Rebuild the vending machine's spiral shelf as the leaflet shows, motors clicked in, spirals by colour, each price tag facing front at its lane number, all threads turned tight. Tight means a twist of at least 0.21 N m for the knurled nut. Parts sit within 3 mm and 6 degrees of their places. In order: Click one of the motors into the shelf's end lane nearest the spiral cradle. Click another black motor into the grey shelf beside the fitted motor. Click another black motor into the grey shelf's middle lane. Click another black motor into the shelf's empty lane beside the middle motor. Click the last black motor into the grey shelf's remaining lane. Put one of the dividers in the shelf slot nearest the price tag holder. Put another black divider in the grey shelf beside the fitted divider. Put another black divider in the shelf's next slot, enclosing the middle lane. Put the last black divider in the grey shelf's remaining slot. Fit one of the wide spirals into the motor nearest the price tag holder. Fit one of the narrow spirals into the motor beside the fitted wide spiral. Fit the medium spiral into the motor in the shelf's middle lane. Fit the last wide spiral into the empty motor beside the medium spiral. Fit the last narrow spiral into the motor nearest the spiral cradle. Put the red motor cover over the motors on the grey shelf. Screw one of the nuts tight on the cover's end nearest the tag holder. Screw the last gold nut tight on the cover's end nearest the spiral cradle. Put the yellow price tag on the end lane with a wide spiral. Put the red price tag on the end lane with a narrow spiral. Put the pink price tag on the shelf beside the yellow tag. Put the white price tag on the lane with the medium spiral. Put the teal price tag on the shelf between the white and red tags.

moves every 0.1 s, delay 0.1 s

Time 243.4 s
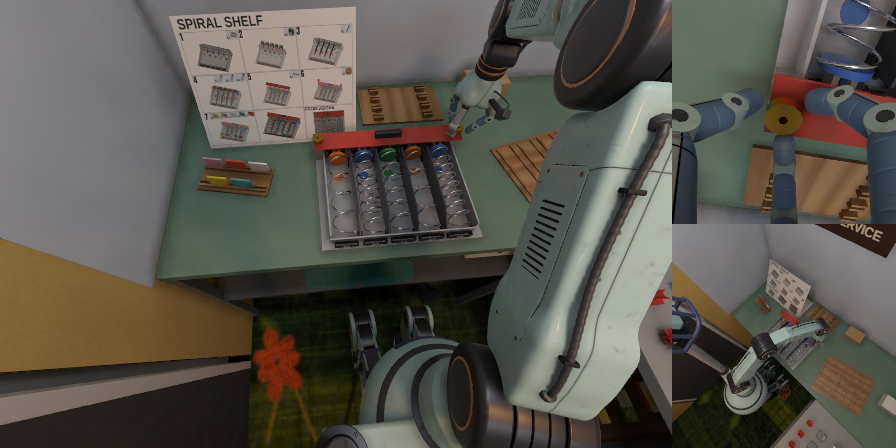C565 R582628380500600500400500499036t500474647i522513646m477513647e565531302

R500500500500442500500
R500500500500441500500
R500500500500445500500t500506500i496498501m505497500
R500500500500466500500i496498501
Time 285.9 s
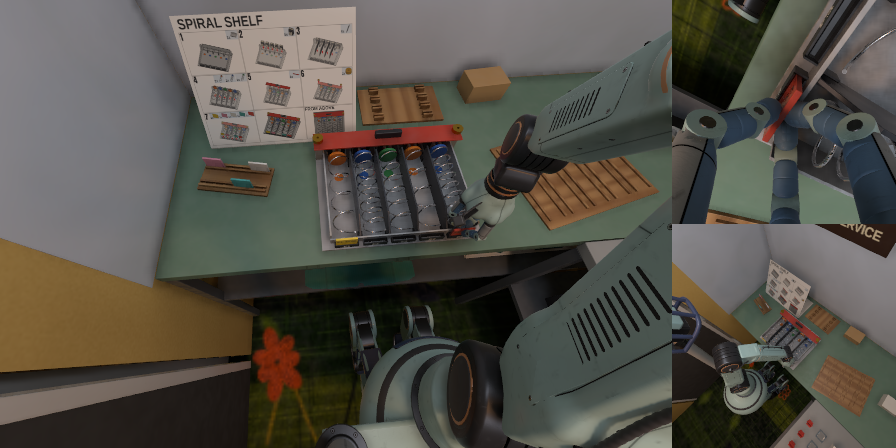C565 R577638313500600492491508599001t500489647i506505645m494505646e558507267

Rt500498499i504501500m495501500
Rt500496500i507502502m493502501
Rt500496500i508503502m492502501
Rm493502502
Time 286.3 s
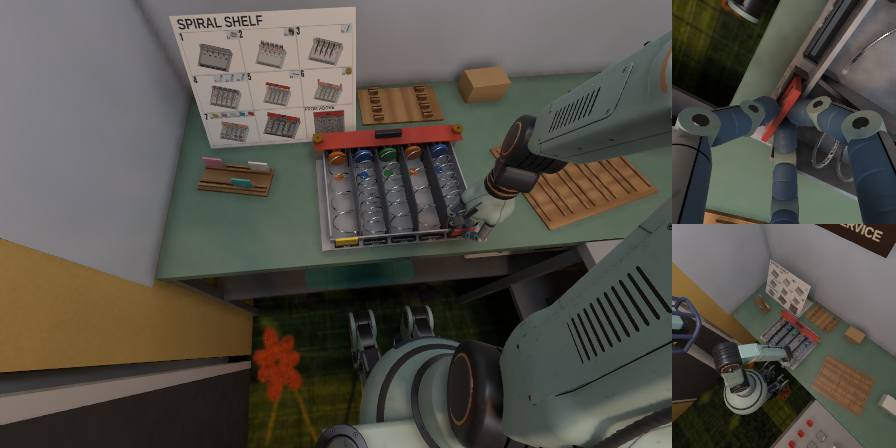C565 R577638313500600492491508599010t500486646i510507646m490507646e558507267

Rt500499500i502501500m497501501
Rm497501501
Rm497501501
R500500501500500501500m496501501
hold
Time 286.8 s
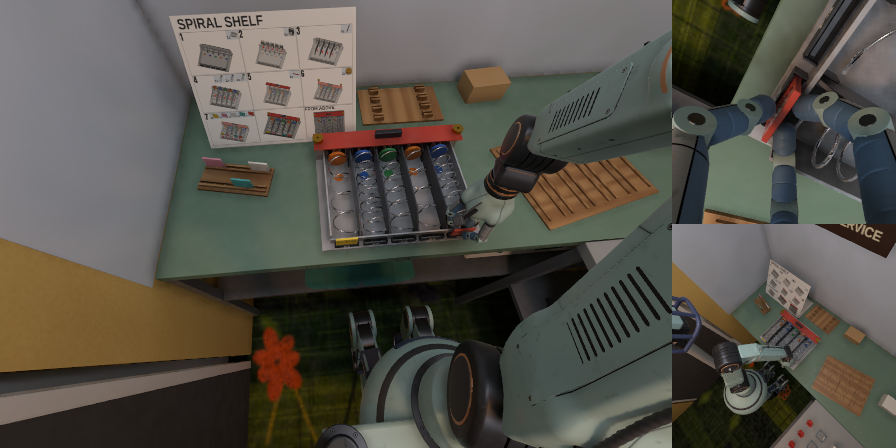C565 R577638313499600492491508599015t500484646i514508646m488507646e558507267

hold
hold
R501492500m496502502
R501483500
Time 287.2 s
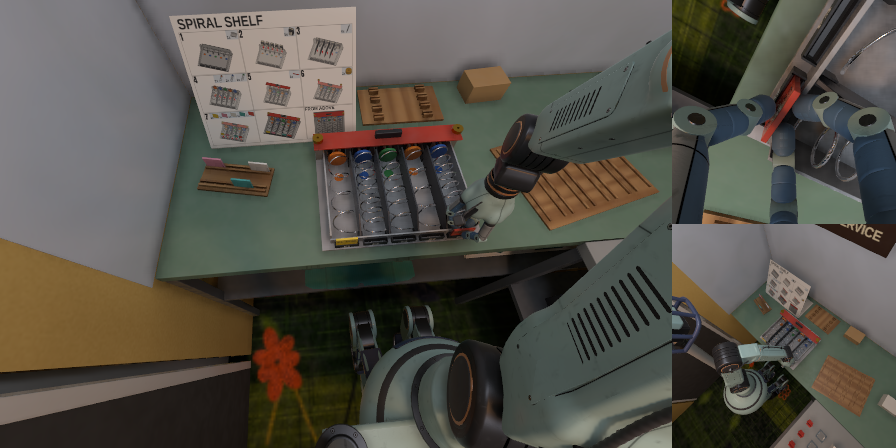C565 R577638313499600492491508599015t500484646i514508646m487507646e558507267

R500474499m499501500
R499468500t500496500i504502500m498502499
R500468500
R500474500
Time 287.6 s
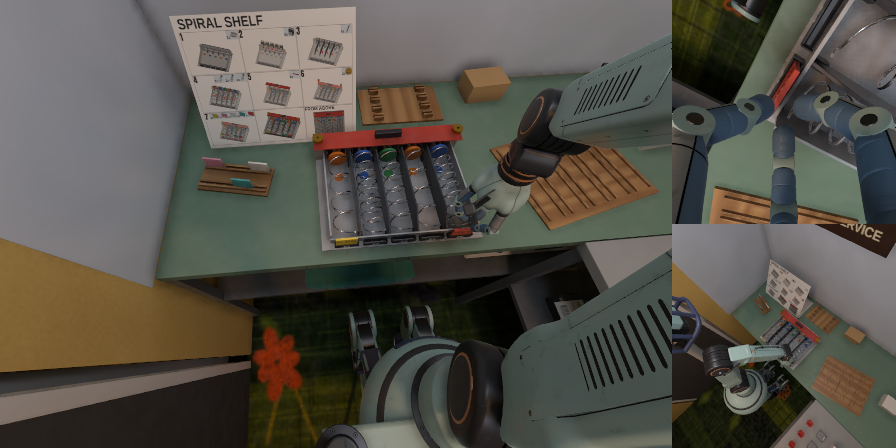C565 R577626313499600492491507599020t500482646i515509646m484509647e556505259

R500485500
R500495500
hold
hold
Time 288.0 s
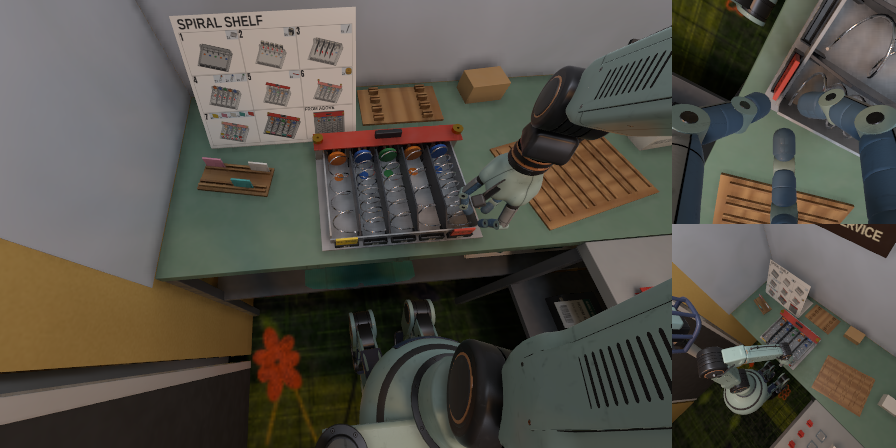C565 R577620313499600492491508599024t500480646i517510646m483510647e554503254

R500500500 B505499500
B517497500
B532495500
B544494500
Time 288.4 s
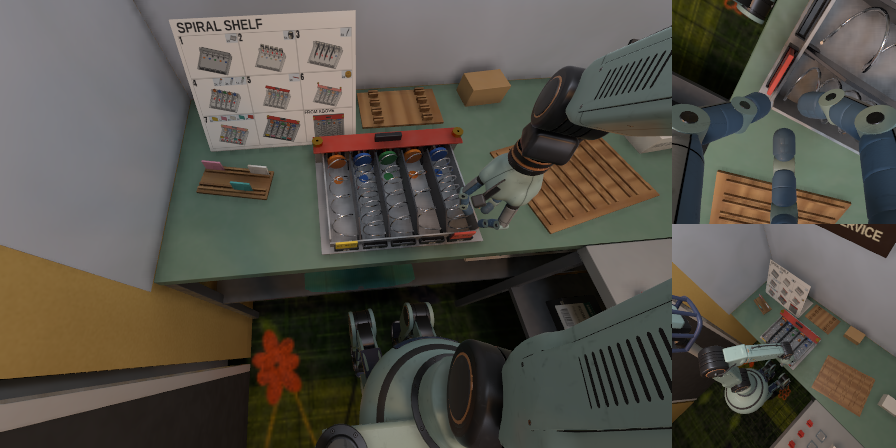C565 R577620313499600493491507599024t500480646i517510646m483510647e554503253

B547494500
B540495500
B526497500
hold
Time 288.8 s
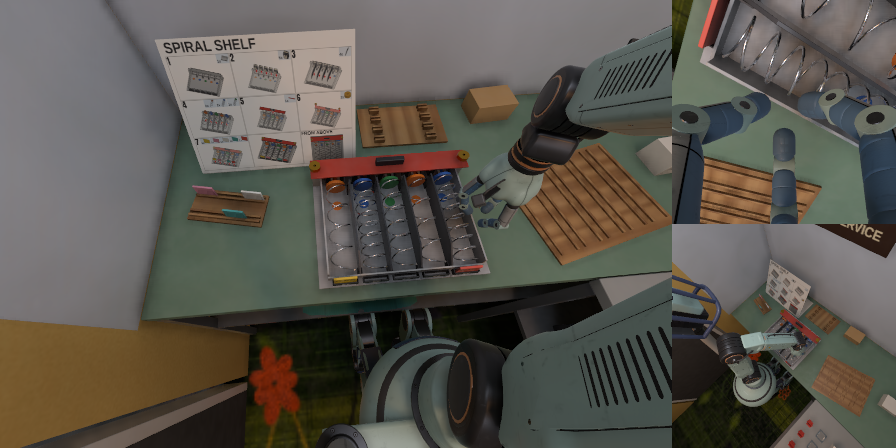C565 R577620312499600492491508599024t500480646i517510646m483510647e554503251

hold
hold
hold
hold
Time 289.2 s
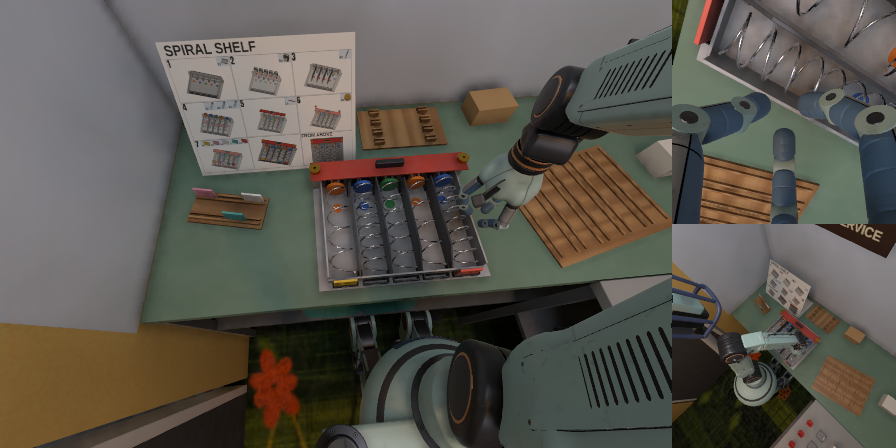C565 R577620313499600492491508599024t500480646i517510646m483510647e554503254

hold
hold
R487500502500499500500
R471500504500497500500
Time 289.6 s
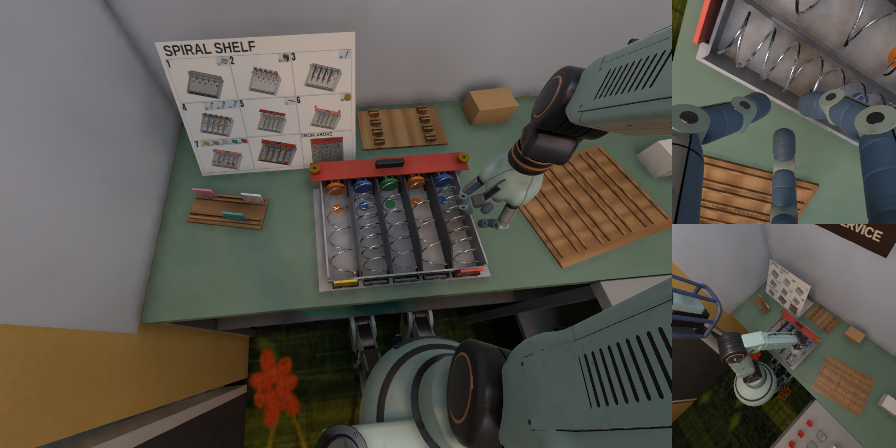C565 R576620313499600492491508599024t500480646i517510646m482510647e554503254

R456500506500490500500
R445500508500482500500
R439500510500473500500
R436500510500465501500
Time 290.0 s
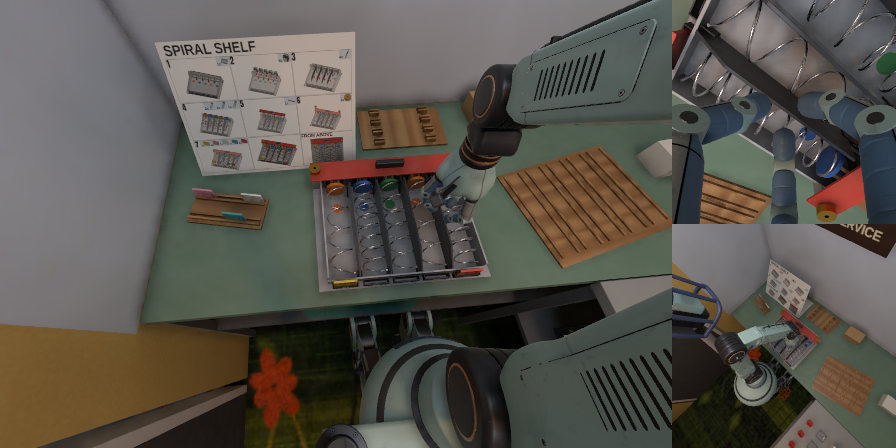C565 R552620316502600492466508594024t500480646i517510646m482510647e554503254

R434500509500461502500
R435500509500461502500
R434500510501460502500
R434500510501460502500
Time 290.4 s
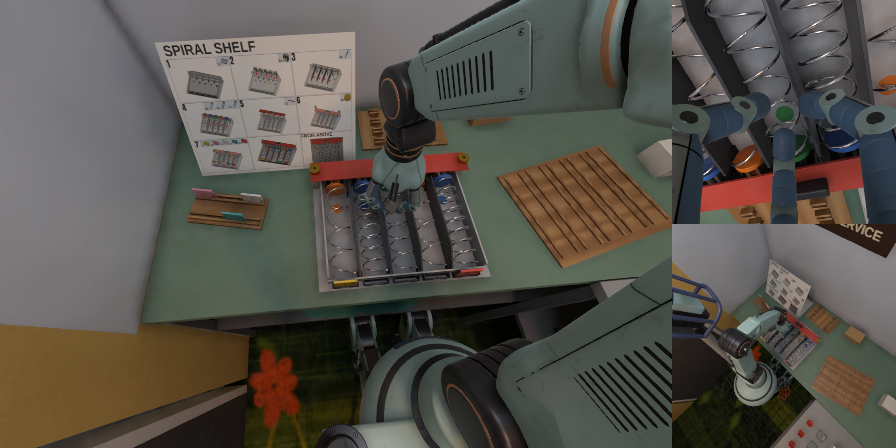C565 R524620320506600494420508559024t500480646i518510646m483510647e550505261

R434500510500460502500
R434500510500460501500
R434500510500460501500
R434500509500460502500
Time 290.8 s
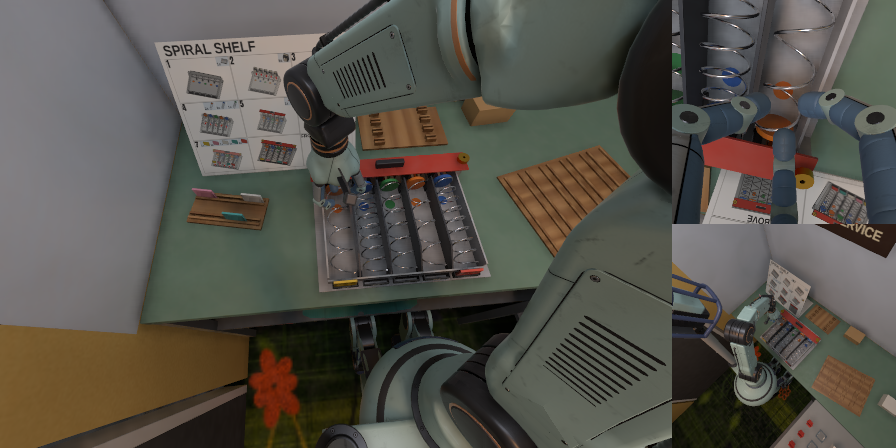C565 R499620324508600498401508512024t500480646i517510646m483510647e542509268

R434501509500460502500
R434501510500460502500
R434500510500460502500
R434500510500460502500
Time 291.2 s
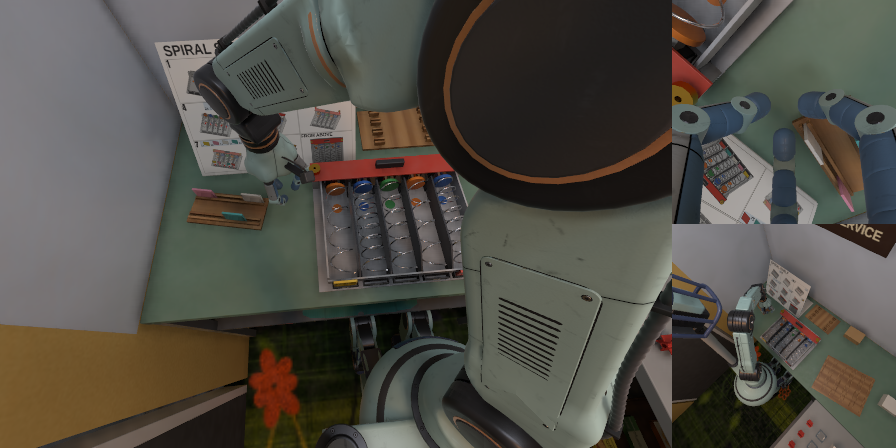C565 R471620327507600502411507454024t500480646i517510646m483510647e528516276

R434501510500460501500
R434501510500460501500
R435501510500462502500
R436503510500465502500
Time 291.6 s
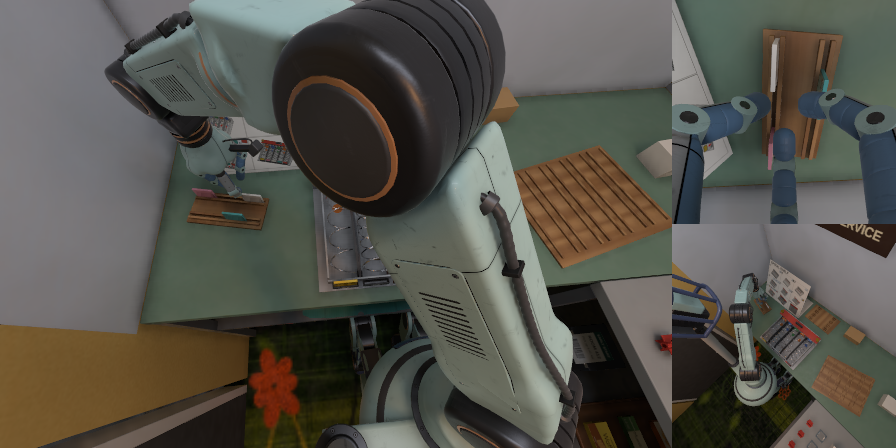C565 R439620332504600505458506410024t500480646i517510646m483510647e506532282

R437508510500471502500
R443514510500480501500
R463520506501489501500
R482523503
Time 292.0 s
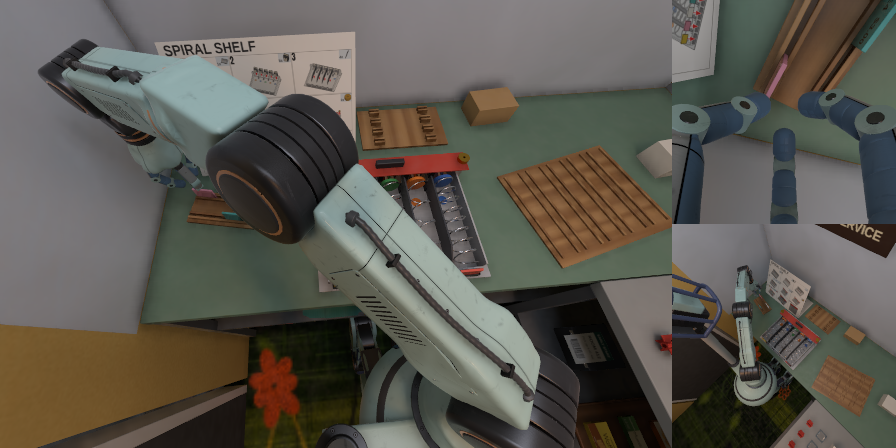C565 R418624335502600505487506401024t500480646i517510646m482510647e492549285

R494515502
R498506501500500501500
hold
hold
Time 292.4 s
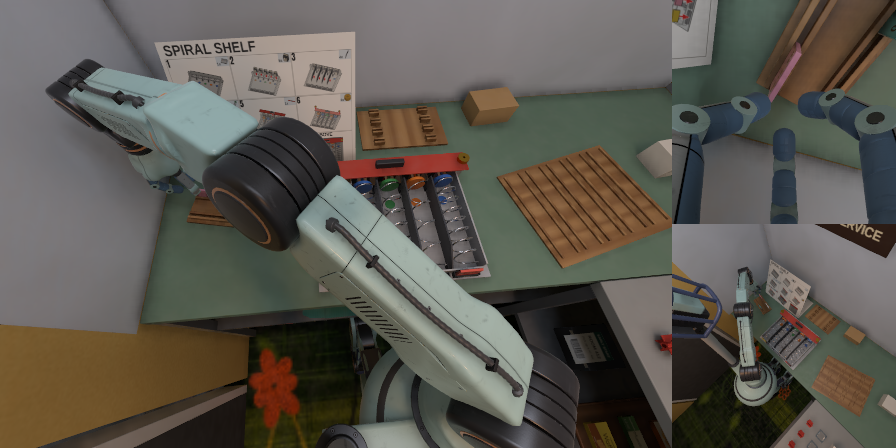C565 R415629335501600506488506401024t500480646i517510646m483510647e488556286

R506505503
R511510505
R510512504
R506513502
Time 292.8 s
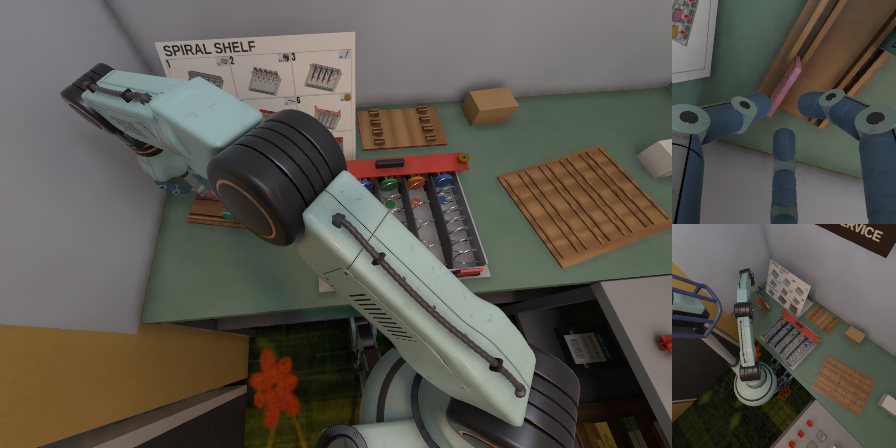C565 R418632336501600506488506401024t500480646i517510646m483510647e489554286

R502513501
R500513501
R500508500
hold
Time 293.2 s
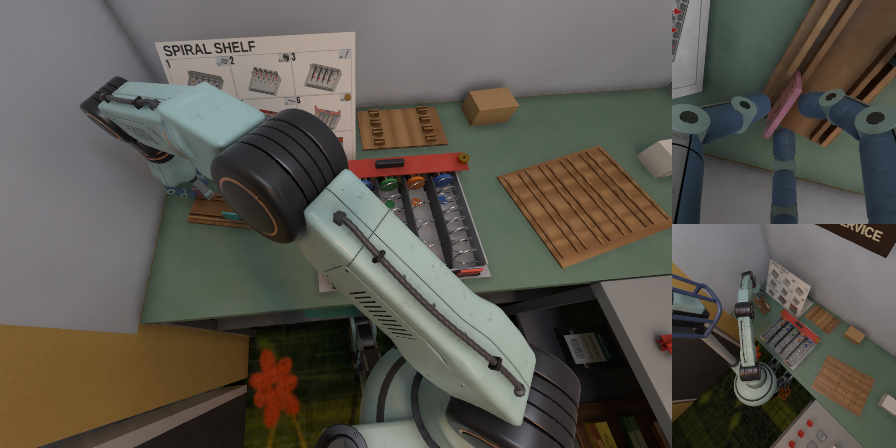C565 R419637337501600506488506401024t500480646i517510646m483510647e489554287

hold
Rt500504500i496498500m504497500
hold
Rt500504500i496498500m504497500
Rt500504500i496497500m505498500
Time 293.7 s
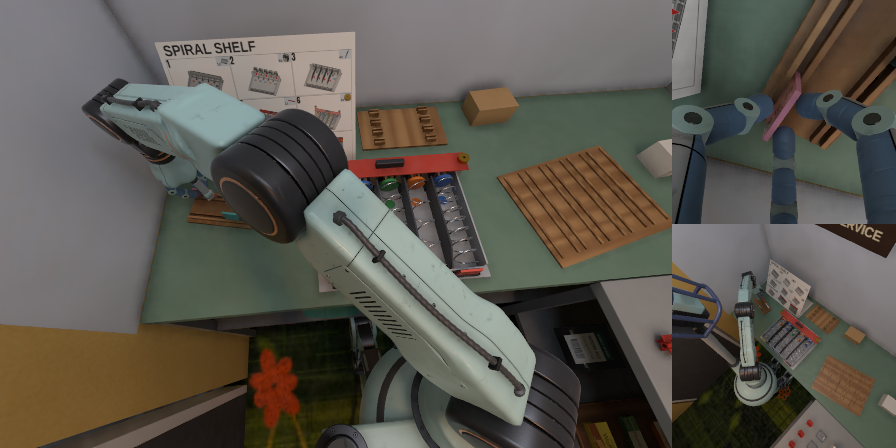C565 R419638337501600506488506401019t500483646i515509647m485509647e489555287

Rt500504500i496497500m505498500
Rt500504500i496497500m505498500
Rt500505500i496498500m505497500
Rt500499500i499500500m505497500
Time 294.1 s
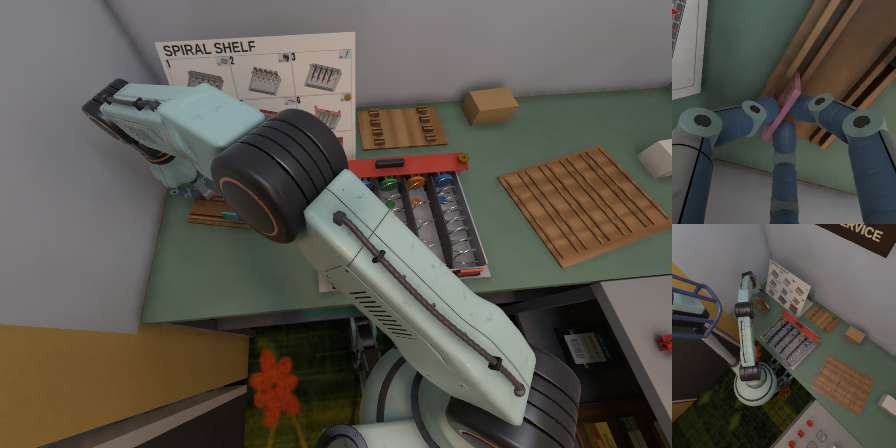C565 R419638337501600506488506401009t500487647i511506647m490507647e489555287

Ri500500499m505496499
Rt500505498i495497497m504496497
Rt500512495i489493494m509494493
Rt500516493i485491491m513491490
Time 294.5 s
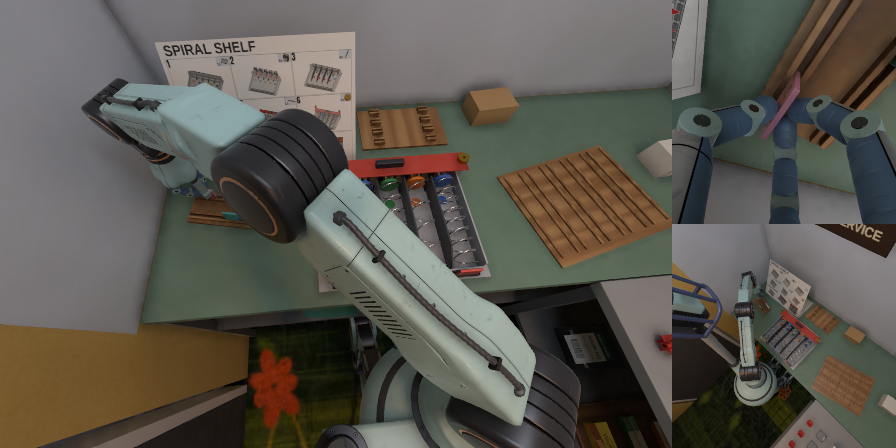C565 R419638337501600506488506401004t500487647i508506646m494505647e489555287

Rt500515493i486490491m514490490
hold
hold
R500490500m513489490
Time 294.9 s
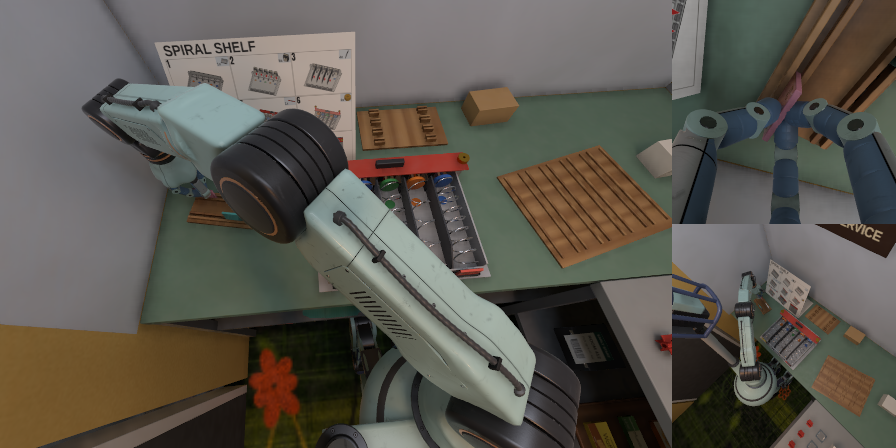C565 R419638337501600506488506401002t500489647i506505645m494505646e489555287

R500479500
R503466500500501500500i487491491m514490490
R509459499500505500500
R525463495500517500500
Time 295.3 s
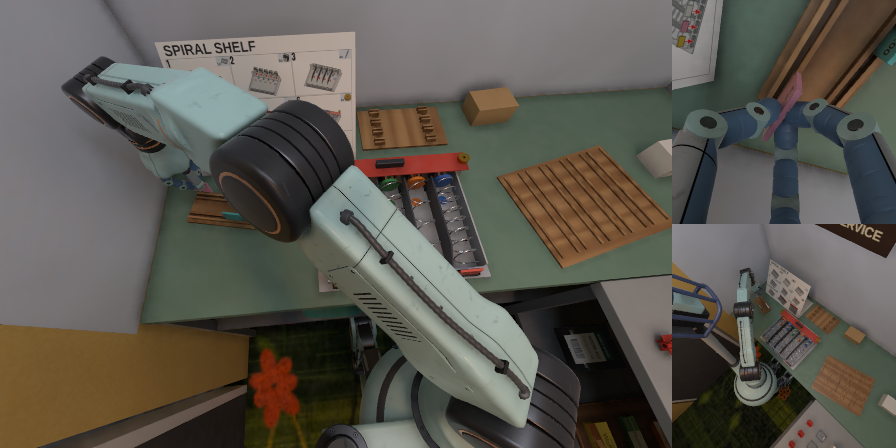C565 R420627337500600506487506401002t500489647i506505645m494505646e491551287

R542471491500530500500
R550482490500539499500
R550491490500544499500
R549497490499546499500
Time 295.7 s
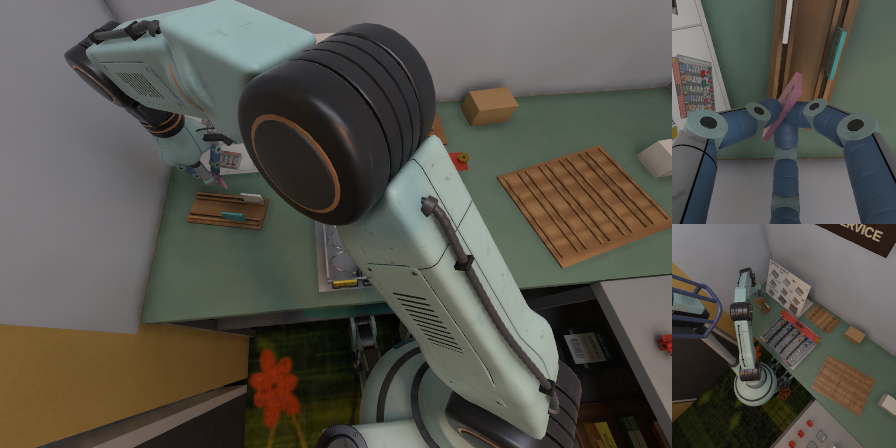C565 R437616333503600506444506418002t500490647i506505645m494505646e503534283

R550499490499547499500
R550500490500547499500
R550500490500546499500
R550500490499546499500
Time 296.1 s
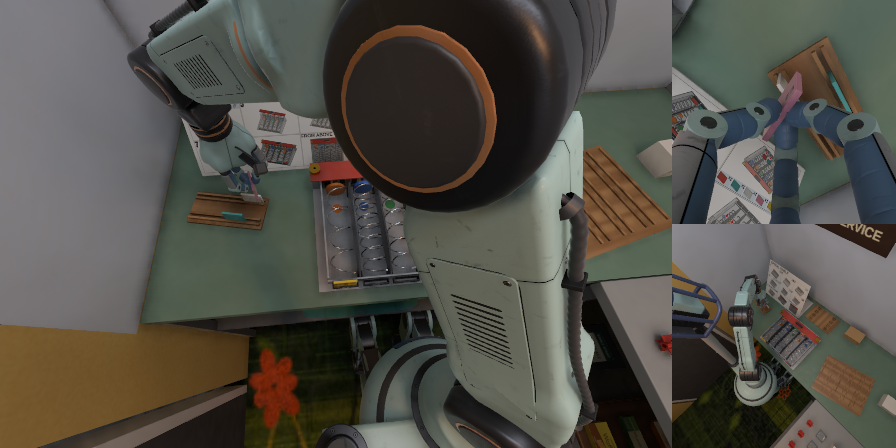C565 R461616328506600502402506481002t500490647i506505645m494505646e521520278

R550500490499546499500
R549500490500545499500
R549500490500546499500
R549500490500546499500
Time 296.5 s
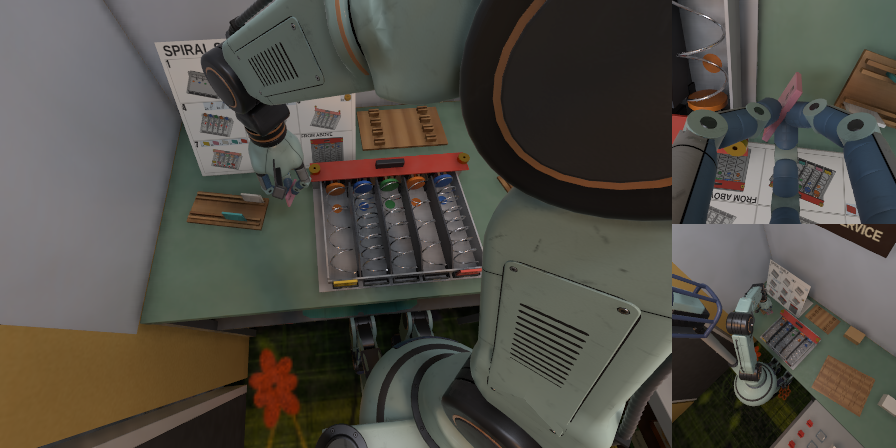C565 R483616324505600497412506548002t500490647i506505645m494505646e534512272

R550500490500546499500
R550499490500546500500
R549499490499544500500
R549500489499538499500
